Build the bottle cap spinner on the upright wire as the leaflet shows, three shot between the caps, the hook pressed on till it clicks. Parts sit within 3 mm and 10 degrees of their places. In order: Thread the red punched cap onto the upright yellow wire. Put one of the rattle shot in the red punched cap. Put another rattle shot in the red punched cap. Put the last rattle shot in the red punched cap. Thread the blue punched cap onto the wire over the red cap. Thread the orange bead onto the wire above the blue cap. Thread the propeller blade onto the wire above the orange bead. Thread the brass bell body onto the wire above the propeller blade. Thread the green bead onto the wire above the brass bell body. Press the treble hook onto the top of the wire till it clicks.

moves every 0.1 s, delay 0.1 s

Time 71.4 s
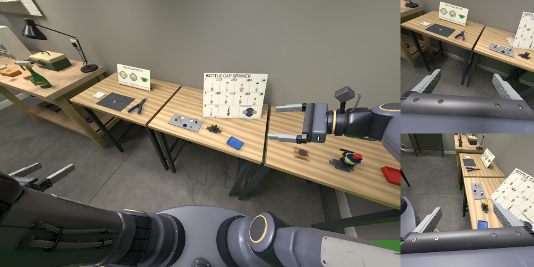C549 R555576334426546548546483587110e563530238 L375598307509550586600495492110e436527258

hold
B504501495
B515502482
B530503465
B543503451
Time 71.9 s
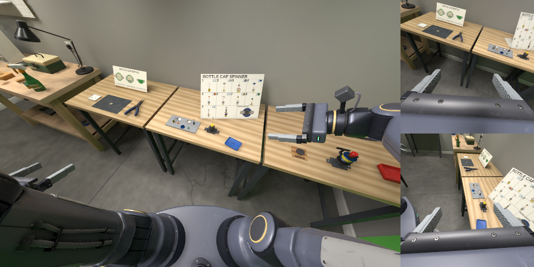C549 R555575334426546548546483587110e564530239 L375597307509550586600495492110e436527258

R500501504 B553504440
B557504435
B556504435
B551504441
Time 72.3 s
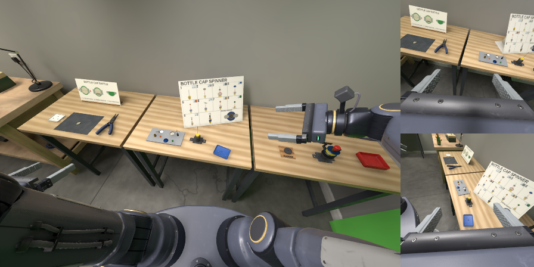C549 R555576334426546548546483587110e564530236 L375598307509550586600495492110e436527254

B542503451
B529502466
L501498496 B513501484
hold
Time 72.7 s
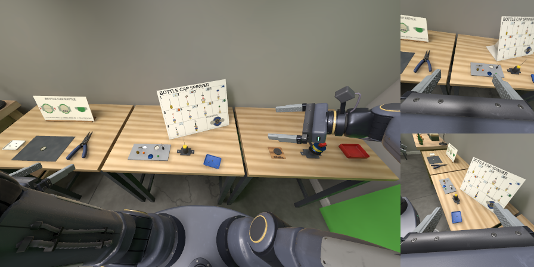C549 R555576333425546548546484587110e563530236 L375598307509550586600495492110e436526256

hold
hold
hold
hold
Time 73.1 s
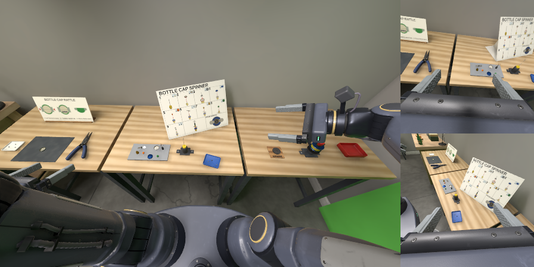C549 R555576334426546548546483587110e563530238 L375598307509550586600495492110e436527259

hold
hold
L508505509500504500460
L517511519500509501460
L523517527500512501460
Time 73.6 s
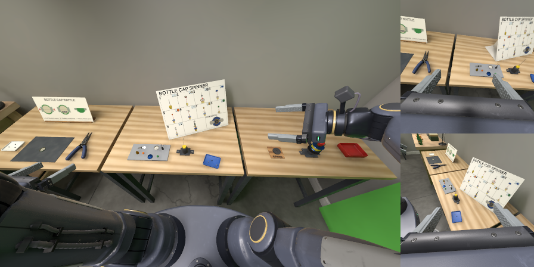C549 R555576334426546548546483587110e563530238 L377599309511550586599495490110e435527258

L528522533499513501500
L530526536499513501460
L531528536500514501463
L529528534500515501500
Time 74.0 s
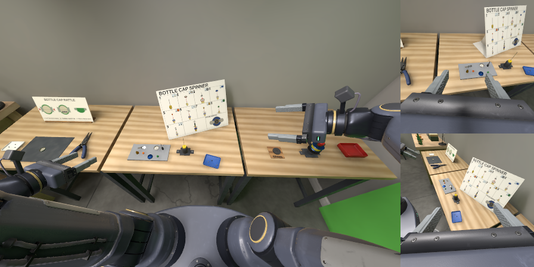C549 R555576334426546548546483587110e563530238 L389608323527551582596497471071e430527257

L529529533499515502500
L529530533499516502500
L528531532500516501500
L528531532500516501500
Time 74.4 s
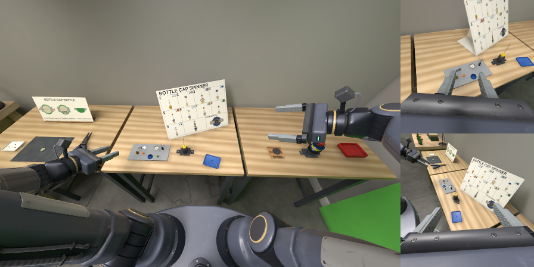C549 R555576334426546548546483587110e563530238 L402621338544552573586498449048e415531261

L527531532499516502500
L527533532499516502500
L527533531500515501500
L527534531500515501500e469534537
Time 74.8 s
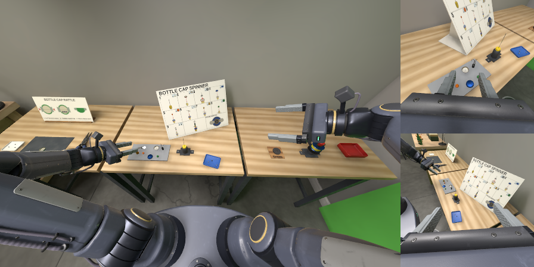C549 R555576334426546548546483587110e564530238 L414636352560554559571499430048e397541274

L526533529500514501500
L523531525500513501500
L520528520499512502500
L514522514499511502500
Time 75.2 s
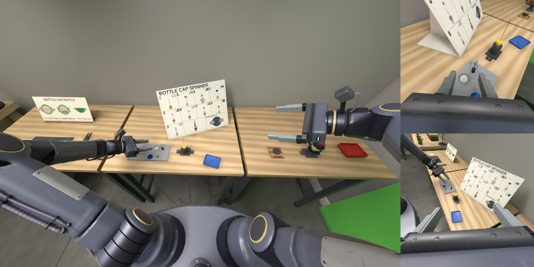C549 R555576333426546548546483587110e564530238 L426651365571555545554500416048e387557291

L509516508500510501500
L504508502500506501500
L501502499
hold
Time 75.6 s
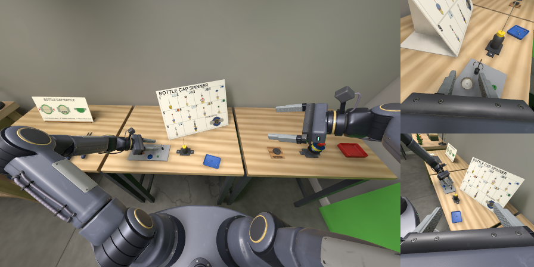C549 R555576333426546548546483587110e564530237 L430658369575556534541500409048e386564300

hold
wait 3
L501498499
hold
hold
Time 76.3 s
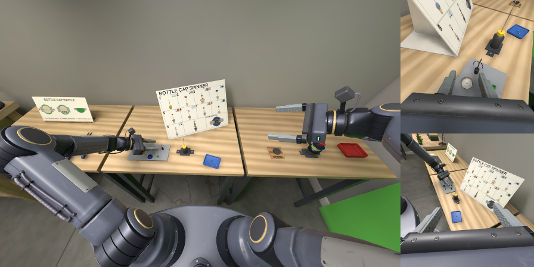C549 R555576333426546548546483587110e564530238 L430658369575557534541500409048e386564301

L500499499
hold
L500500499
L500503499
L500505498
L500505498
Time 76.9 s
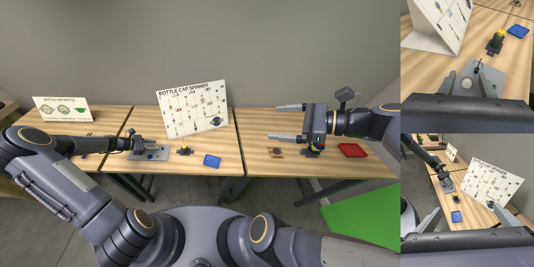C549 R555576333426546548546483587110e564530238 L430659369575557534541500409048e386564301

L501504498
L501504499
L500504499
L500504499
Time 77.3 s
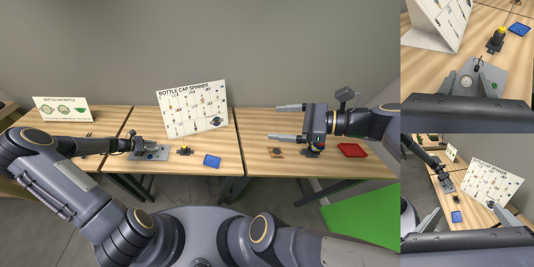C549 R555576333426546548546483587110e564530238 L430662369575557534541500409048e385566301

L500505499
L500505499
L500504499
L500499499
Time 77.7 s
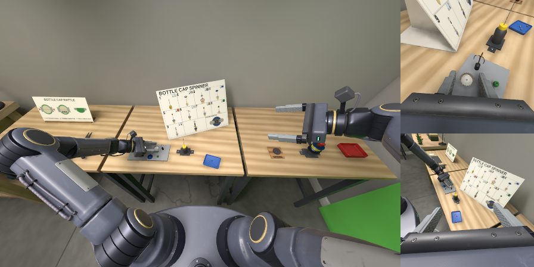C549 R555576333426546548546483587110e564530238 L430663369575556534541500409047e385568302

hold
L500499499500500500500
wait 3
L501499499500500500481
hold
hold
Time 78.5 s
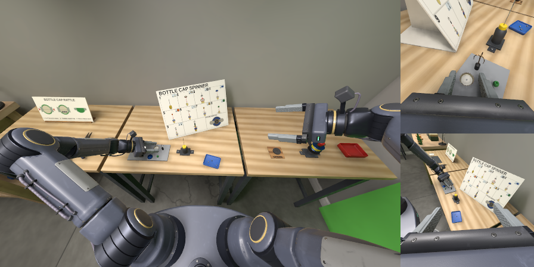C549 R555576333426546548546483587110e564530238 L430663369575556534541500409048e385567302

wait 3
L500499499500500500495
hold
hold
L501486499
L502471499500501500500
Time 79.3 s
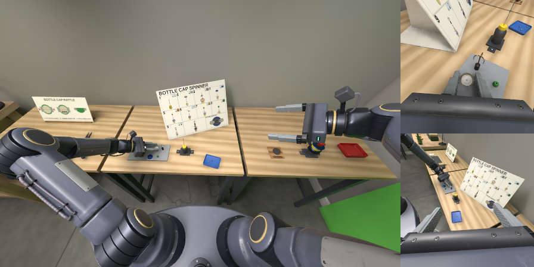C549 R555576333426546548546483587110e564530238 L430663369575556534541500409032e385567302

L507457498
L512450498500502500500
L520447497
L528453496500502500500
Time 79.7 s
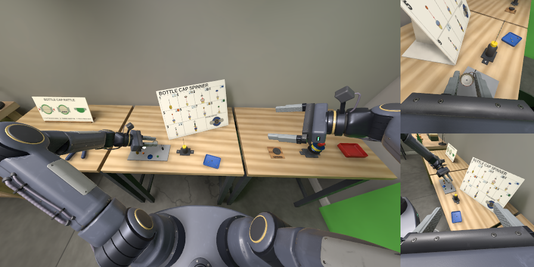C549 R555576333426546548546483587110e564530238 L433646369576557532540500408032e391556296

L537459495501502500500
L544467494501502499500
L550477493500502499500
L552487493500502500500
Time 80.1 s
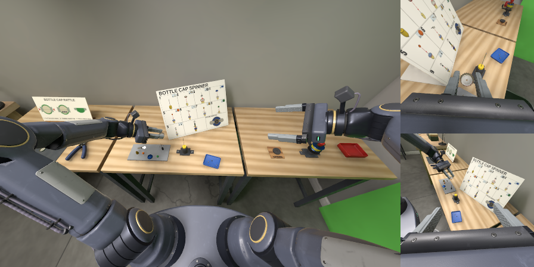C549 R555576334426546548546483587110e563530238 L448628367577556531537500407032e400545289

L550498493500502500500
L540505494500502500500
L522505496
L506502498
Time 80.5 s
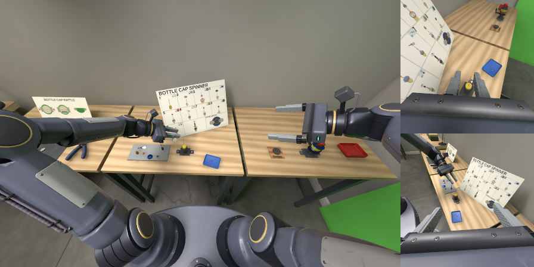C549 R555576334426546548546483587110e563530238 L469627364578557528534500406027e404543291

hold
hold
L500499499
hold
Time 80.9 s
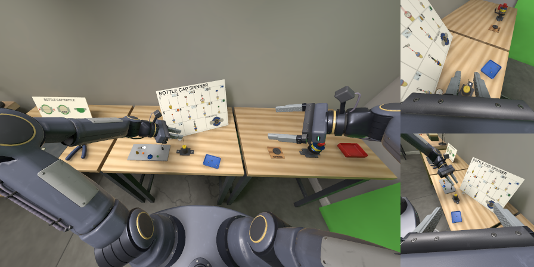C549 R555576334426546548546483587110e563530238 L471627364578556528534500406027e404543292

L500499499500500500515
L499499501501504503500
L498498505503510507500
L498497507504514509500
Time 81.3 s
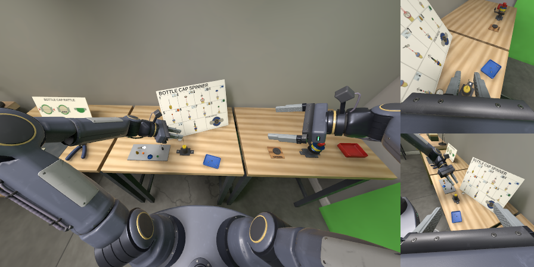C549 R555576334426546548546483587110e563530238 L471627364577558527532501405029e404543292

L498498507505514510500
L497499507505514510500
L497498508505515510500
L497499508504514509500
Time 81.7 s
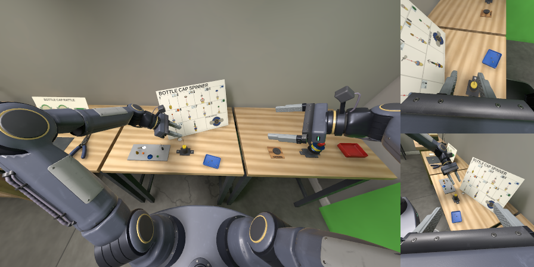C549 R555576334426546548546483587110e563530238 L470627368573567515510511401042e408544297

L497499507504514509500
L497500507505514510500
L497500508505514510500
L497501508504515510500
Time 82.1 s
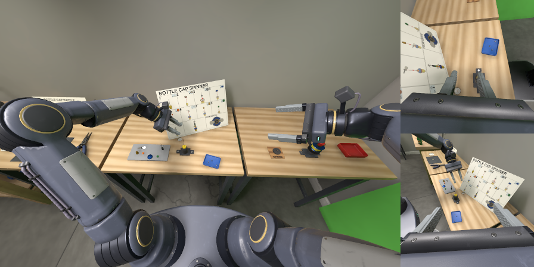C549 R555576333426546548546483587110e563530237 L468626371564576505486518403042e411545302

L497503508505515510500
L498504507505514509500
L497504506505514510500
L497506507504515510500
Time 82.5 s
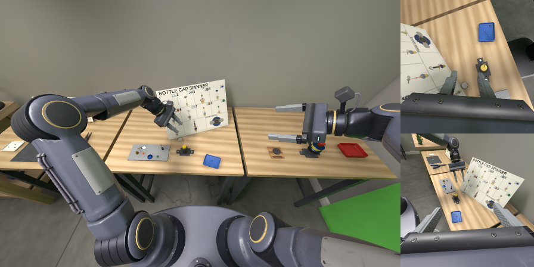C549 R555576333426546548546483587110e563530237 L467628375553585497462521410042e415547308

L497508508504515510500
L496512509505514510500
L496515509505514509500
L496518508505514509500
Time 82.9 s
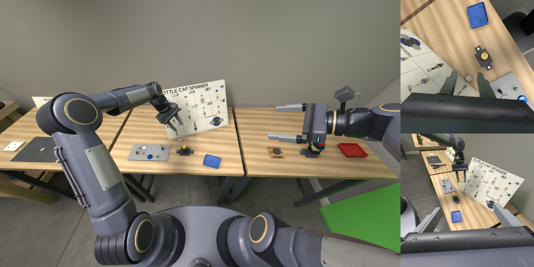C549 R555576333426546548546483587110e563530237 L466632379538592493440519422042e420550314

L496522507505514510500
L497522506505514510500
L497523505505514510500
L497524504505515510500
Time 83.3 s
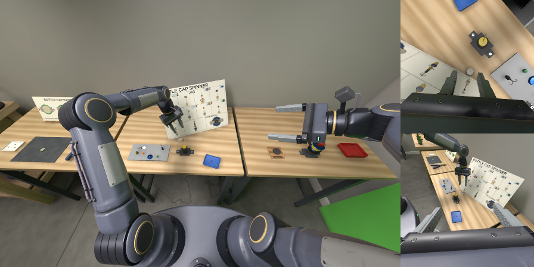C549 R555576333426546548546483587110e563530237 L464641383523597493422514438042e425554319

L497525503504515509500
L498524502504514509500
L498524502505514510500
L498520501504510507500
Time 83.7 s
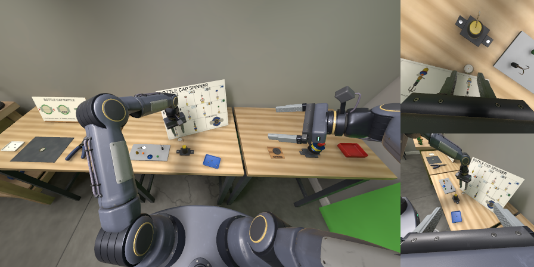C549 R555576333426546548546483587110e563530237 L463652385507600497409505459042e430557324

L499517500502504503500
L499513500
L499510500e498507505
L499505500
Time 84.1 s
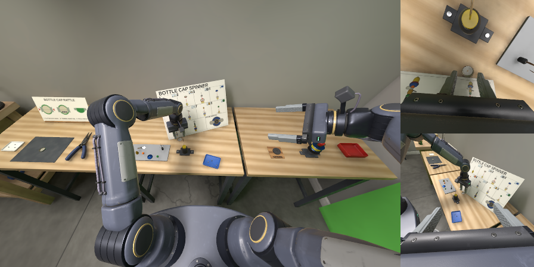C549 R555576333426546548546483587110e563530237 L463661385500600500406500467042e433559326

hold
L500499499
hold
hold
L499502499
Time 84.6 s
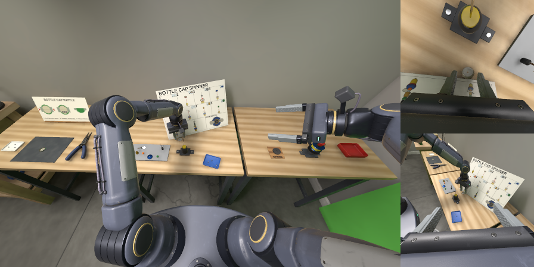C549 R555576333425546548546483587110e563530237 L463662386500600500406500467042e432561327

L499508498
L499511498
L499510499
L499507499
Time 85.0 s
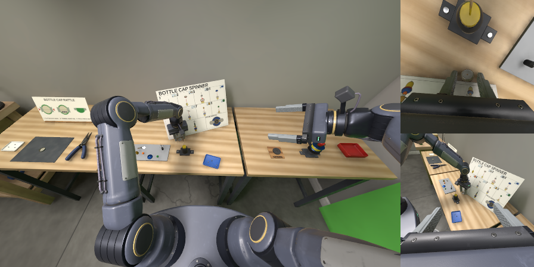C549 R555576333425546548546483587110e563530237 L462666385500600500406500467042e433562328

hold
hold
L500499499500500500486
hold
hold
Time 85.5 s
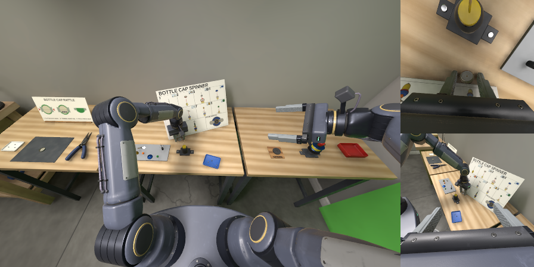C549 R555576333425546548546483587110e563530237 L462667385500600500406500467042e433563329

hold
hold
hold
L500494499500498500496
L500488499500496500500
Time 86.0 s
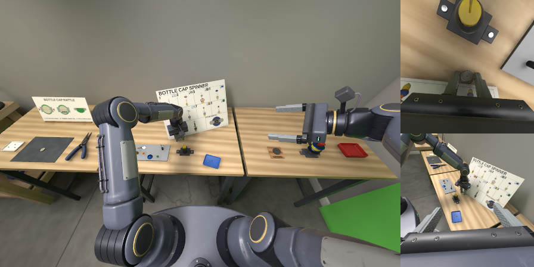C549 R555576333425546548546483587110e563530237 L462667385500600500406500467031e433563329

L501482498500492500500
L501477497500488500500
L502473495500486500500
L503472493500485500500
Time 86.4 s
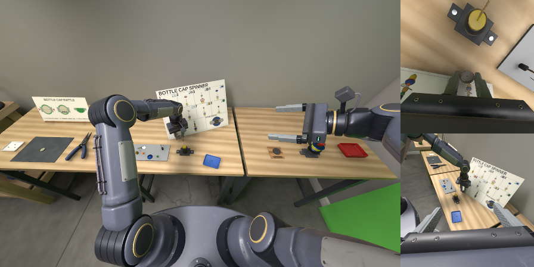C549 R555576333425546548546484587110e563530237 L463660385500600500410500456031e433559326

L504471490500484500500
L505471488500484500500
L506473487500483500500
L505475485500482500500
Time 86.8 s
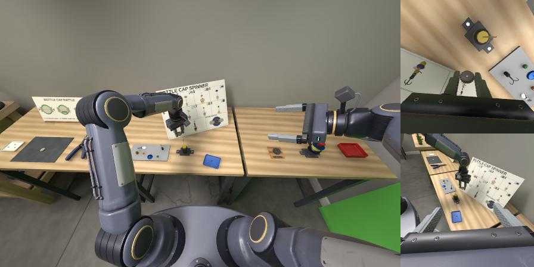C549 R555576333425546548546484587110e563530237 L465647381500600500423501436031e435551319

L507476483500482500500
L507478482500483500500
L507480481500483500500
L507482480500483500500
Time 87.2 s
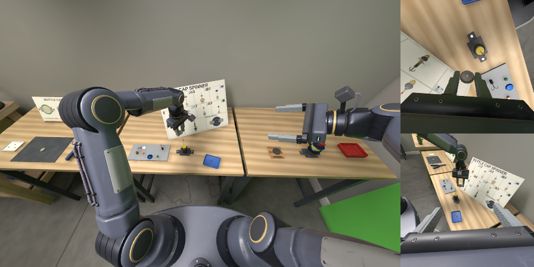C549 R555576333425546548546484587110e563530237 L468637374500600501444501417031e436544311

L507486480499483500500
L507489481499484500500
L505495484500485500500
L504500487500486500500e499496493
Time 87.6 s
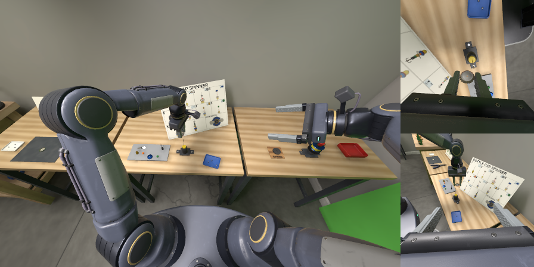C549 R555576333425546548546484587110e563530238 L471631366500600500467500406031e437539304

L503504492500487500500
L501506496500489500500
L500504498500493500500
hold
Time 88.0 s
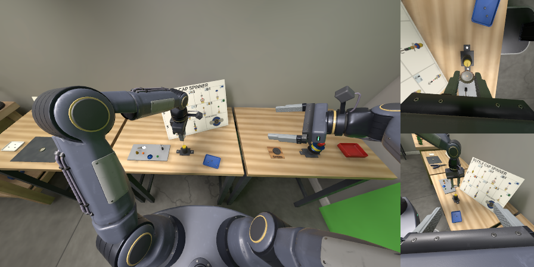C549 R555576333425546548546484587110e563530238 L472632362500600500486500401031e438538302

hold
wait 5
L499501499
L499503499
L499505499
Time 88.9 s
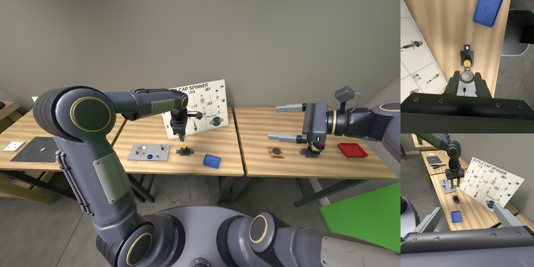C549 R555576333425546548546483587110e563530238 L472633362500600500488500401031e438538302

L500505499
L500504499
hold
hold
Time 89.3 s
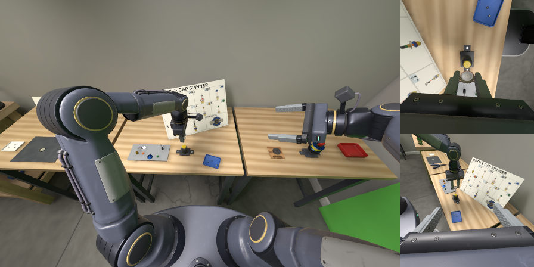C549 R555576333425546548546484587110e563530238 L472635362500600500488500401031e438538303

hold
L500512499
L500524499
L499531499
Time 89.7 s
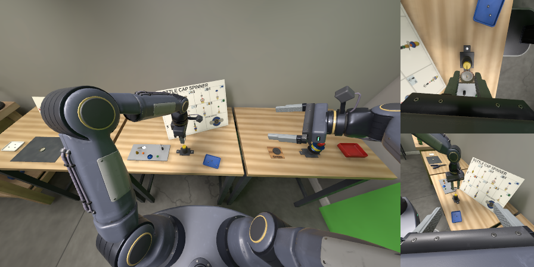C549 R555576333425546548546483587110e563530238 L472639362500600500488500401031e439539304

L499530499
L499524499
L499516499
L500508499
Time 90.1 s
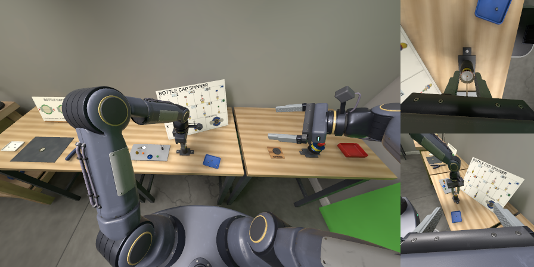C549 R555576333425546548546484587110e563530237 L472651362500600500488500401031e441542309

hold
hold
R491508501499498500460 L499499499500500500510
R481518503498496499460 L499499499500500500507
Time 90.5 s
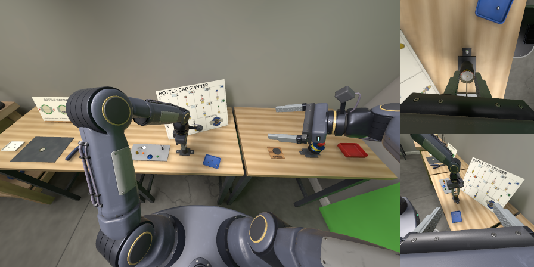C549 R555576334425546548546484587110e563530238 L472652362500600500488500401031e442543311

R474528504498495499460 L497499500
R471536505498495499500 L494499500
R470540505498494499500 L491498500
R471541505498494498460 L489498500501499499500
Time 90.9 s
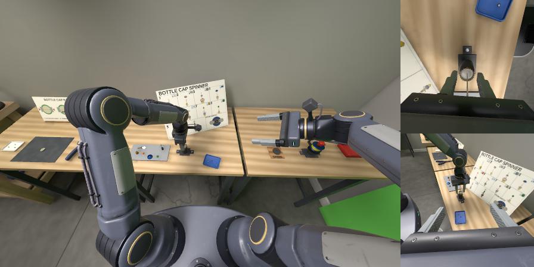C549 R543590336422549540539486591089e567530242 L471652363500600500488500401038e441543310

R471542504498494498460 L487498499502495497500
R473542504497494498460 L486498498504492496500
R472544504497493498462 L484498497505490495500
R474544504497493499500 L483499495505489494500
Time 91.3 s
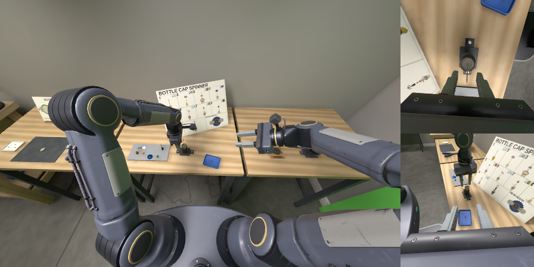C549 R531609339420552530529489595031e574531256 L465651362504600504497505400038e437541308

R475543504497493499500 L482499494505489494500
R474544504497493498500 L482499494506488494500
R475544505498494498500 L483499494506487493500
R476544504498494498500 L482500494506486493500
